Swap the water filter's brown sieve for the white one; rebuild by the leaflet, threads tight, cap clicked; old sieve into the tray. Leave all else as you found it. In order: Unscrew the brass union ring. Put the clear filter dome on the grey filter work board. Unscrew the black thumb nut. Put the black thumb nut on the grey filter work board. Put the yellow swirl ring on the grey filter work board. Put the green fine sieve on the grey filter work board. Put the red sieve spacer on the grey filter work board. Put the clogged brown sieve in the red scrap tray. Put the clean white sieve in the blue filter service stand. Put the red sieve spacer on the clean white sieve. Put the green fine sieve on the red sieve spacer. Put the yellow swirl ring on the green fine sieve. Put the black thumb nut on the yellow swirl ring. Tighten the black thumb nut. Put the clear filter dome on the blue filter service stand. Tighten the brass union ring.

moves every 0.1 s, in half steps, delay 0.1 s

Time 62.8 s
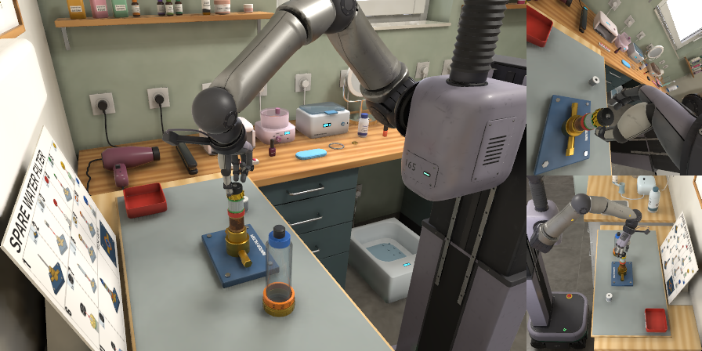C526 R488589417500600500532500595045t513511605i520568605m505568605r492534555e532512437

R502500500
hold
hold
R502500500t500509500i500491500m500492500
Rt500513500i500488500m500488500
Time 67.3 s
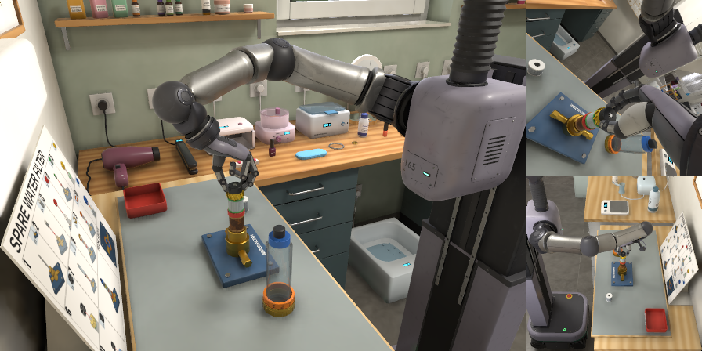C526 R488589418500600500597500525021t512523604i520555605m506557605r492536546e510538467

hold
hold
hold
R506498501
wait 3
R504496499502504500500t504523492i498490497m499490496
R504498499502512500500t501510498i499496499m500496499
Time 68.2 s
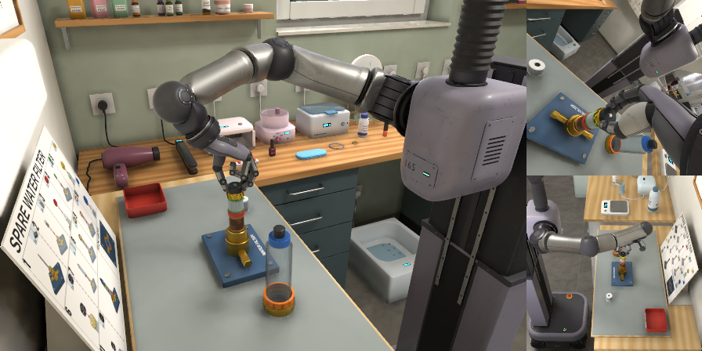C526 R488589418500600500597500525021t512523604i520555605m506557605r492536546e510538467

R504498499500532500500t500499500i500501500m500501500
R504498499500558500500t500498500i500502500m501502500
R504498501500590500500t500498500i500503500m500503500
R504498501500620500500t501497500i500504500m500504500
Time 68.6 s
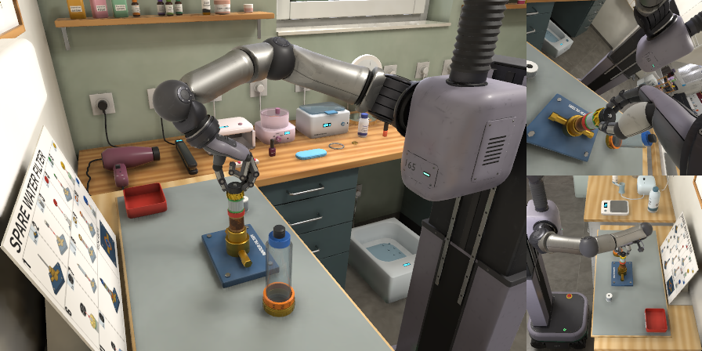C526 R489589418500600500600500507026t511520605i520557605m506558605r492536546e511538471

R504498501500638500500t501491499i500509500m500508500r500499503
R504496501500648500500i500507500m500506500r500498505
R502496498498650500500t500495500i500505500r500498507
R503496496498652500500e558490613
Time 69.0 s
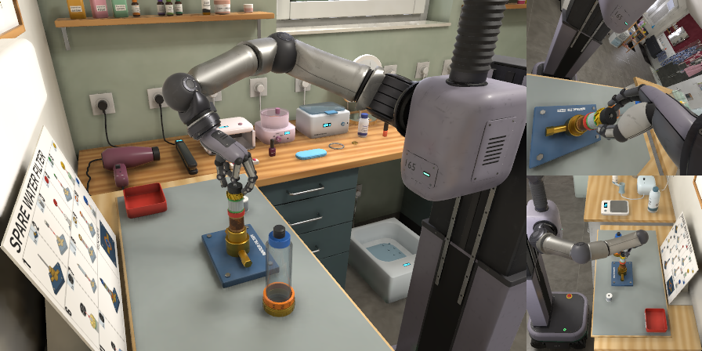C526 R489590418499600501586501448039t512513604i520564605m506565605r492535549e514536483

R503496496498652500500r500500504
R504496497496652499500
R504496497496650499500
R505496493496646501500r500500501
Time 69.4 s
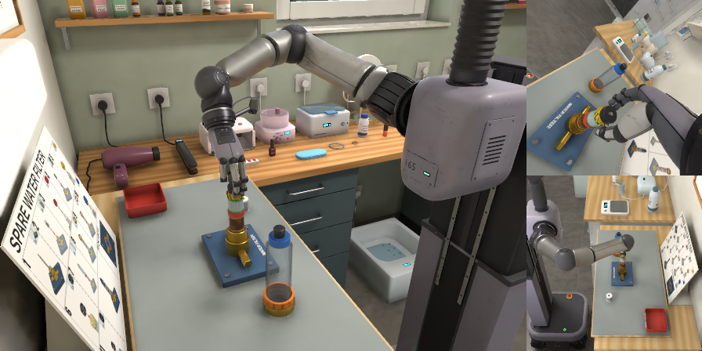C526 R488590418500600503522503402041t512512605i520566605m506566605r492534554e523533499

R505496493496634501500
R503496494496624501500
R502496500496616501500e601330346
R499496504496612501500e611348305
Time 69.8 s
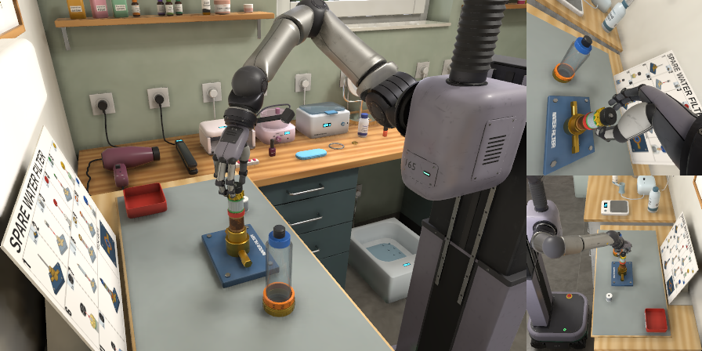C526 R489590417500600502451502413041t512512605i520566605m506566605r492534555e534516496

R499496504496610501500e613386287
R500496502498614500500e602428296
R500496500498626500500e585464318
R500498500500640502500e559492346
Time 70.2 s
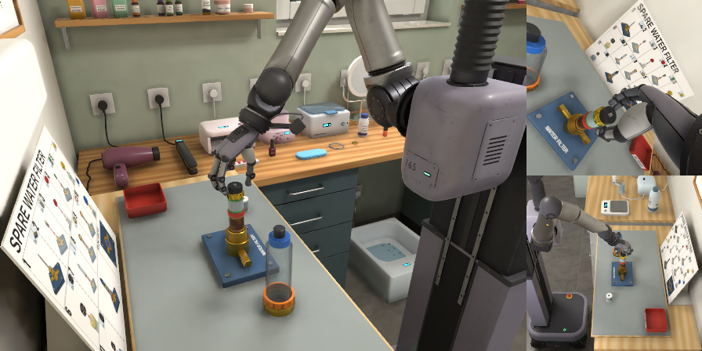C526 R489589418501600500411501454041t512512605i520566605m506566605r492534555e550495466

R500498498499648504500
R502500498500652502500e504522394
R502500498500652502500e472532420
R504502497500650500500e441540444
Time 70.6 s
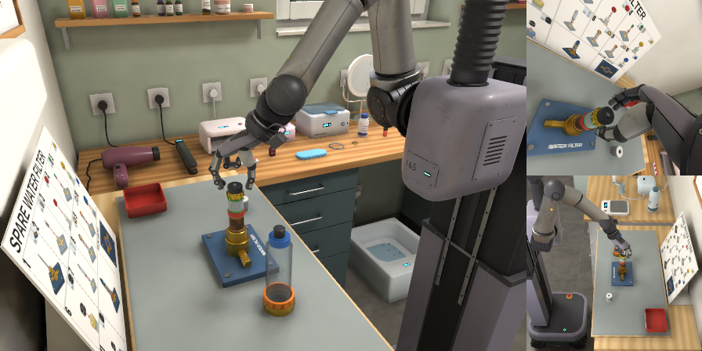C526 R488589418500600500404500527041t512512605i520566605m506566605r492534555e557495445

R504502497500650500500e430546452
R504500499502650498500
R504500499502652498500e432558451
R506500499502644498500
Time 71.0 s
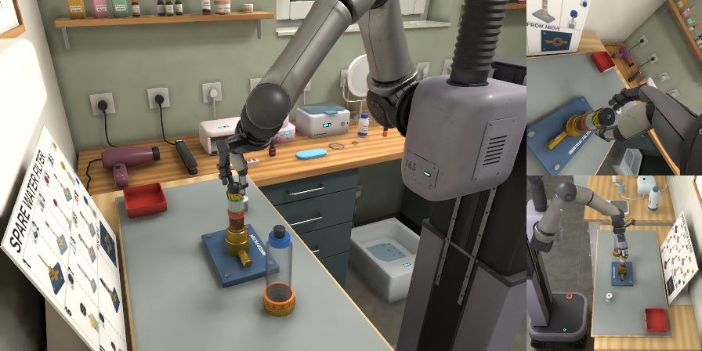C526 R488589418499600499453501588041t512512605i520566605m506566605r492534555e548501436

R504500499502624498500
R504498499502596498500
R502498498500558500500
R502498498500530500500
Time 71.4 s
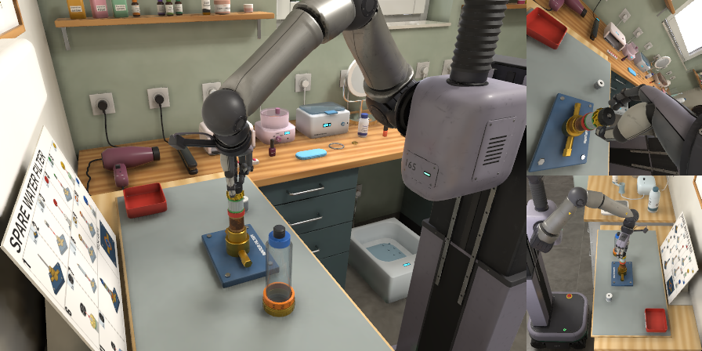C526 R489589418500600500521500598041t512512605i520566605m506566605r492534555e540509430

hold
R502498500
hold
hold
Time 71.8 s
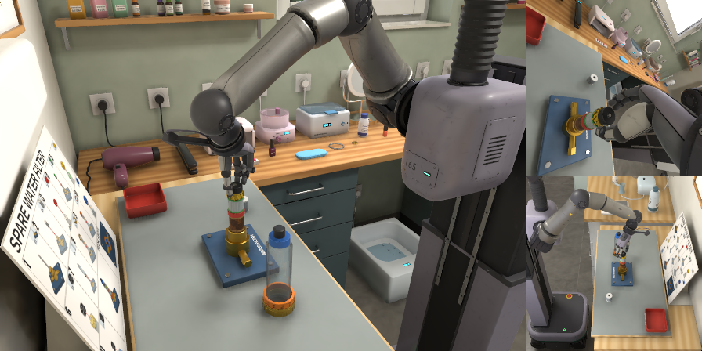C526 R489589418500600500534500594041t512512605i520566605m506566605r492534555e538511430

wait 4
R500498500500498500500t500507500i500493500m500494500
R500498500500494500500t500512500i500488500m500488500
R500498500500490500500t500512500i500488500
R500498500500484500500t501502500i500499500m500499500
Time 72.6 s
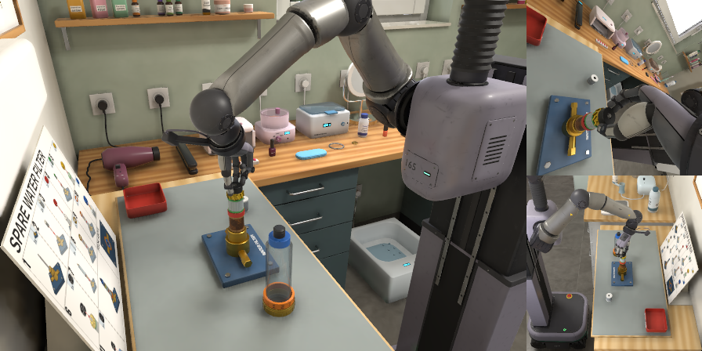C526 R488589418500600500531500595024t512520605i520556605m506557605r492534555e538511430

R500498500500466500500t501508498i499499499m499498499r500500499e511488508
R500500500500446500500t502516495i499495498m499495497r500500497
R502500500500414500500t502521493i499491497m499491496
R502498500500384500500t501519494e550452531
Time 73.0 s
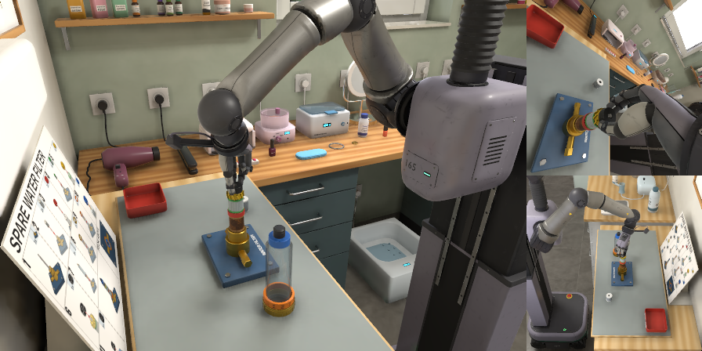C526 R488589417500600500514500599022t513522604i520556605m505557605r492534554e539510430

R504498503500364500500t500518495i499491498m500491498r500500498
R502496502500354500500t500520494i499491498m500491497r500500498e556442562
R502498502500350500500r500500498
R502498502500348500500t500521493r500500498e541452586
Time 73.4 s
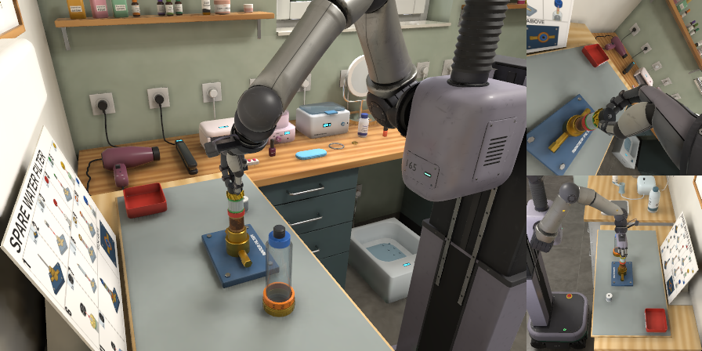C526 R488589417500600500448500585021t514521605i520555605m505556605r492534551e547502436

R504498501500346500500r500500498
R504498503500346500500e516470607
R504498503500348500500r500501498
R504498503500350500500e475500640
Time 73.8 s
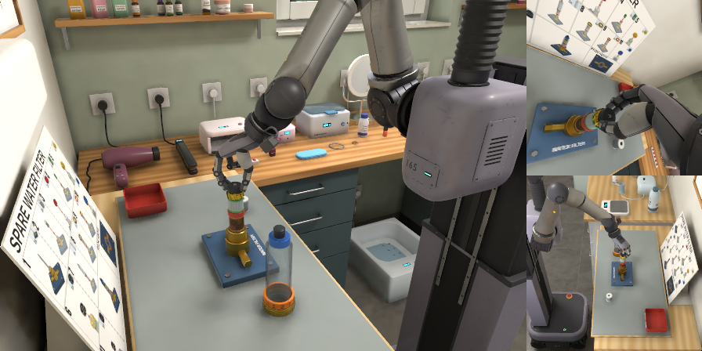C526 R488589417500600500402500521021t514521605i520555605m505555604r492534549e553495449

R502498502500360500500
R502498502498372500500
R500498502498382502500t498520493r500501499
R500498500498388502500
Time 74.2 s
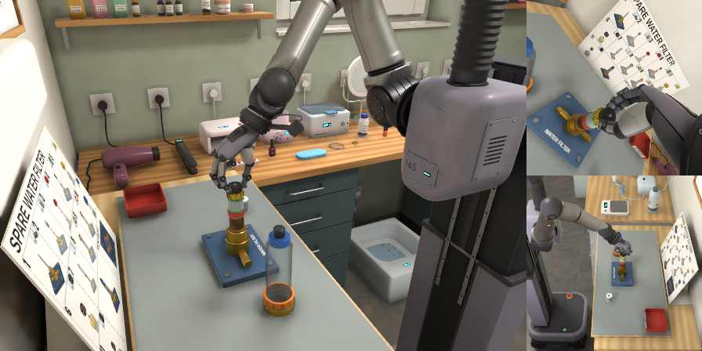C526 R489589417501600501413501450021t514522604i520556605m504556605r492535548e547497471

R500498502498388502500e408674677
R498498502498386500500
R497498504498380500500
R497498504498372500500
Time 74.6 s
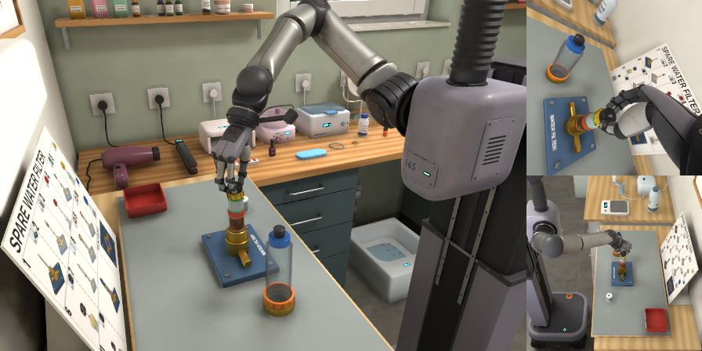C526 R489589417500600501463501407021t513522604i520555605m504557605r492536547e530524501

R497498504498362498500
R498498502496356497500
R498498500496350497500
R498498500496348497500t499518494i498489497m501490497
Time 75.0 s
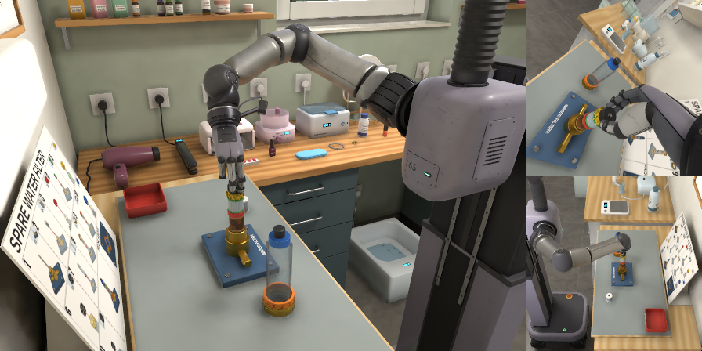C526 R489589418499600502525502403021t513523604i520556605m504557605r492536547e523534500

R498498498496346497500
R500498498499346496500e445518382
R500498498501348496500
R501498496501354496500
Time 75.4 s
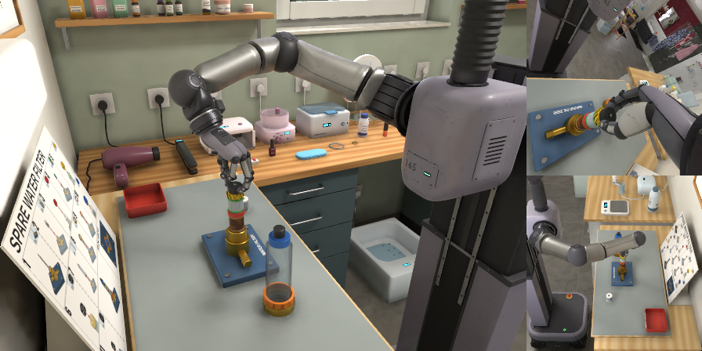C526 R488589418499600500587501451021t512523604i520556605m506558605r492536547e514537485

R501498496500372498500
R503498496502398498500
R503498496502434498500
hold
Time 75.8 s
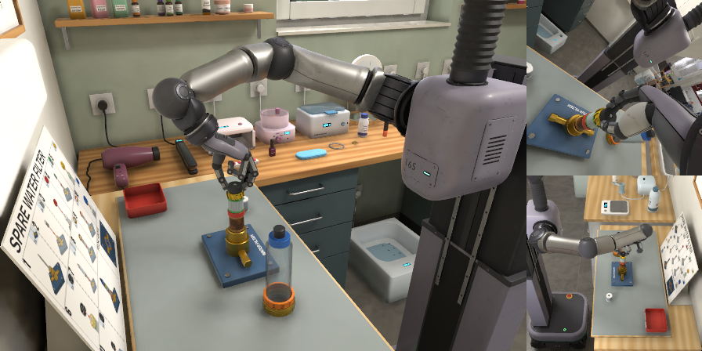C526 R488589418500600499599500515021t511523604i520556605m506558605r492536547e510538470

Rt502518494i499490497m499489496
Rt502516495i499491497m499490496
hold
Rt501512497i499493498m500492498
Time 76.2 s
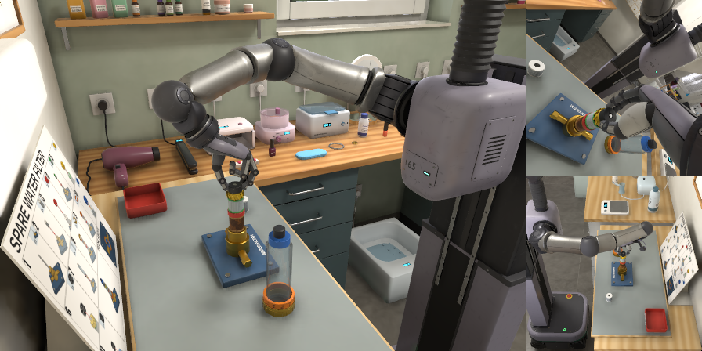C526 R488589418501600500597499525021t512522604i520555605m505557605r492536547e510538467

R502498498500502502500t500508498i499496499m500495499
R502498498500506502500t500502500i500499500m500499500
R502498498500516502500t500499500i500501500m500501500
R502498498500536500500t500498500i500502500m500502500
R502498498500564500500t500497500i500504500m500504500
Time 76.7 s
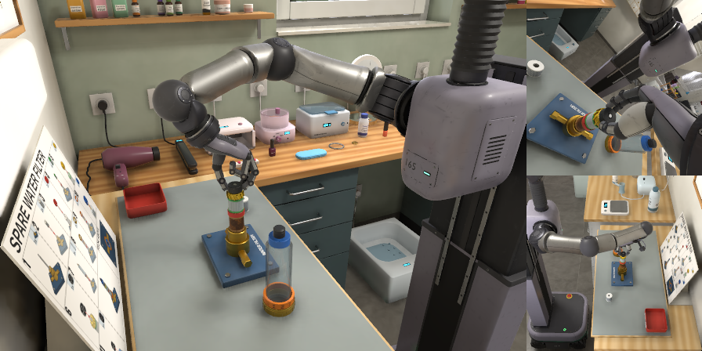C526 R488589418500600500598500522024t512521604i520556605m506558605r492536547e510538467

R502500498500596500500t500495500i500506500m500505500r500500501
R502498500500624500500t501493500i500509500m500507500r500499504
R502498500500640500500m500505500
R502496500500648498500i500504500r500499505
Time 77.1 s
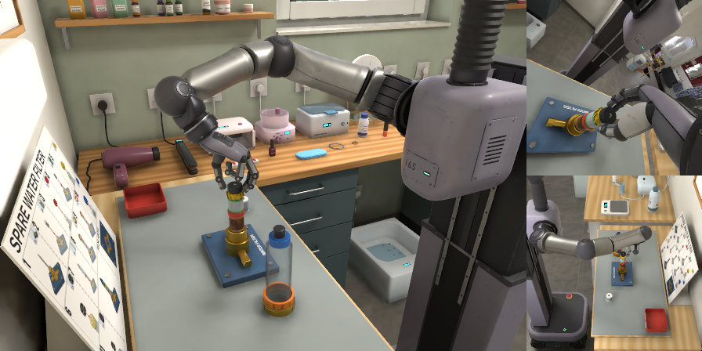C526 R488589418499600500596501471037t512515604i520564605m506565605r492535549e512537479

R504496499498650498500r500499504
R504498497498652500500r500499504
R504498497498652500500
R504498497496650499500e568466578
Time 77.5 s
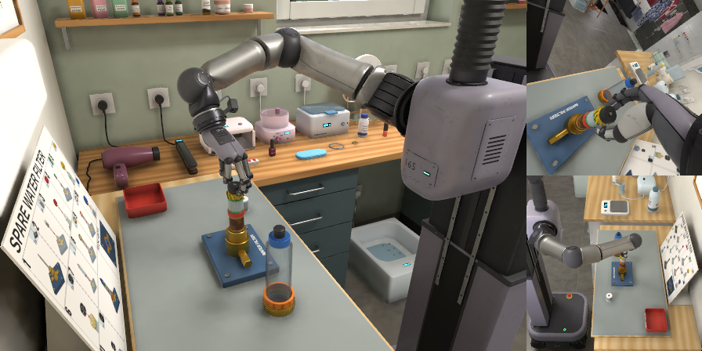C526 R488589418499600502547502412041t512513604i520566605m506567605r492534554e521534496

R503496496496646499500
R503496494496640501500
R503496492496630501500
R505496495496622501500e589336395
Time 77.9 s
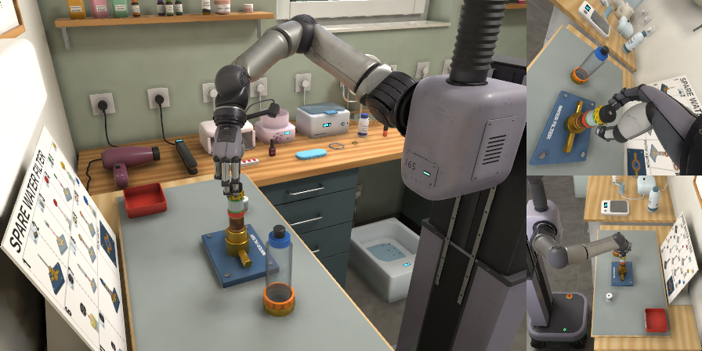C526 R488589418500600502480502402041t513513604i520566605m506567605r492534555e528527501

R502494498496616501500e600334342
R502494502496612501500e608354307
R499494504498610500500e611390289
R500496502498616500500e602432296
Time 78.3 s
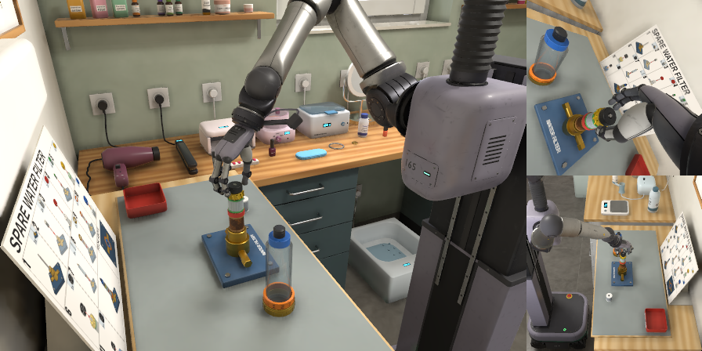C526 R489589417500600501422500437041t513513604i520566605m506567605r492534555e546498474

R500498502498628500500e583468317
R498498500500640502500
R498498498499648504500e531512371
R502500498500650502500e502524395
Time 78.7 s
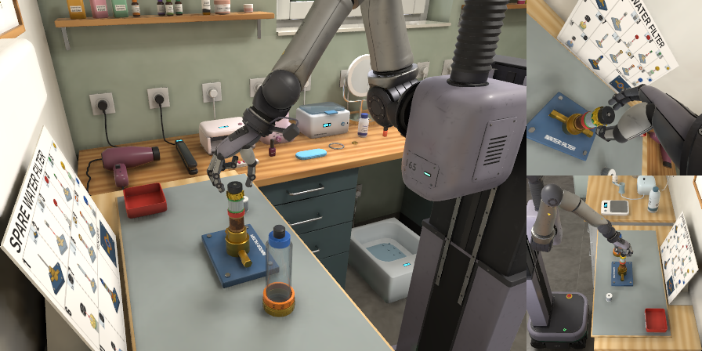C526 R488589418501600500401501490041t513513604i520566605m506567605r492534555e556494453

R504502497500650502500e470534421
R506502497500650500500e441540444
R504502497502652500500e430548450
R504500499502652498500
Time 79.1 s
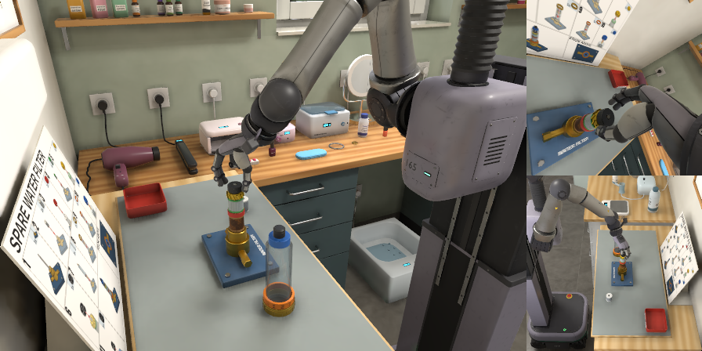C526 R488589418500600499423500564041t513513604i520566605m506567605r492534555e554498439

R504500499502652498500
R504498499502642498500e437558461
R504498497502622498500
R504498499500592498500
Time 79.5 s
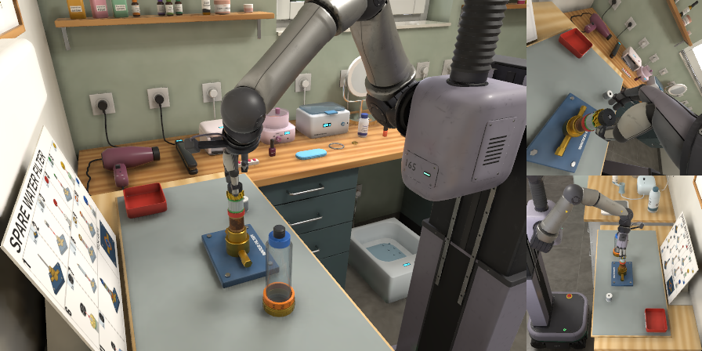C526 R488589418500600500502500600041t513513604i520566605m506567605r492534555e541508431

hold
R504500501500526500500
hold
R502498500
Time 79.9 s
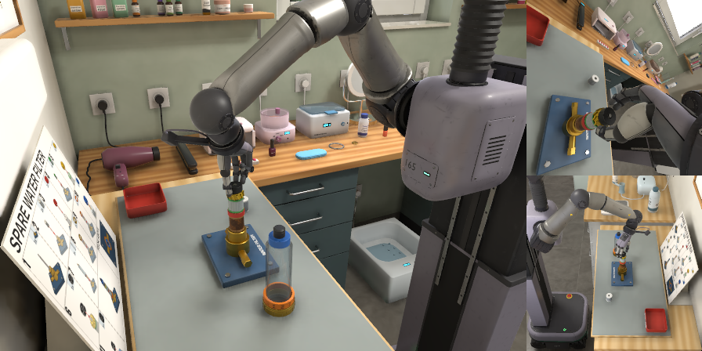C526 R488589418500600500533500595041t513513604i520566605m506567605r492534555e538511430

hold
hold
R502498500500498500500t500508500i499492500m500492500
R502498498500496500500t500512500i499488500m500488500
R502498498500490500500t500512500i500488500m500487500
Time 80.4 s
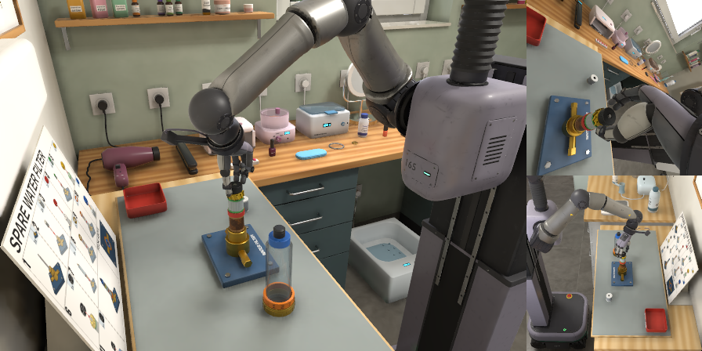C526 R488589418500600500533500594035t513516604i520563605m506563606r492534555e538511430

R502498498500484500500t500502500i500499500m500498499
R502498500500466502500t501507498i500499499m499497498r500500499
R502500500500446502500t501515495i499495498m499494496r500500498e525478509
R502500500500414502500t501520493i499491497m499491496
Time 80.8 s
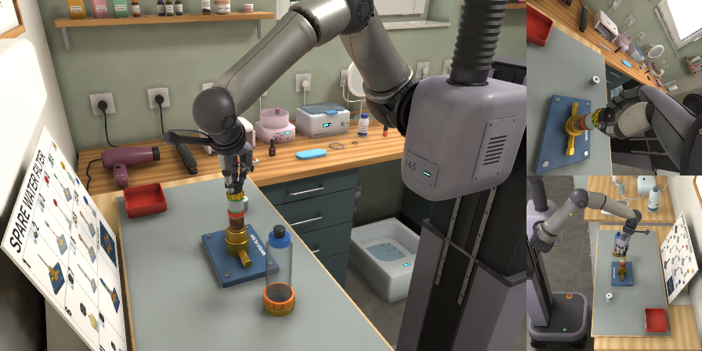C526 R488589417500600500526500597025t513520605i520557605m506558605r492534555e539510430

R502498500500384500500i499492498r500500498
R502496502500364500500t500519494i499491498m500490497r500500498e557444544
R502496502500354500500r500500498
R502496502500350500500r500500498e549446575
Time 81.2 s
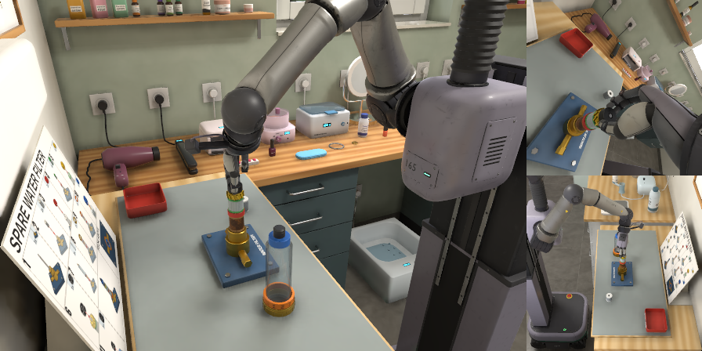C526 R488589417500600499474500597021t514522604i520556605m505557604r492534552e546504433

R502498500500348500500m500492497r500500498
R502498500500346500500e530462597
R502498500500346500500t499521493i499493498r500500498
R502498500500348500500e496484623
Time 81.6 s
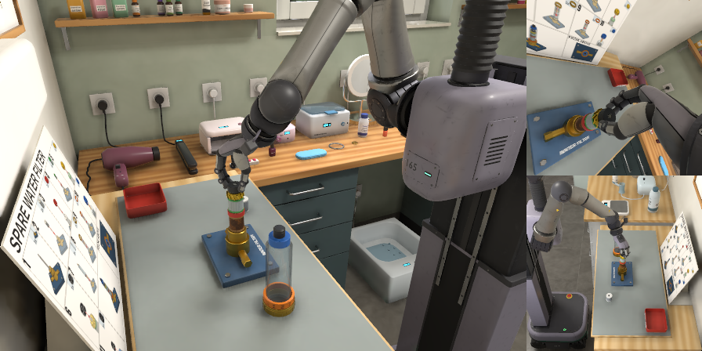C526 R488589417500600500413500549021t514521604i520555605m505555605r492534550e553496444

R502498502500350500500
R502498502500360500500r500501499
R502498502498370502500
R500498502498380502500
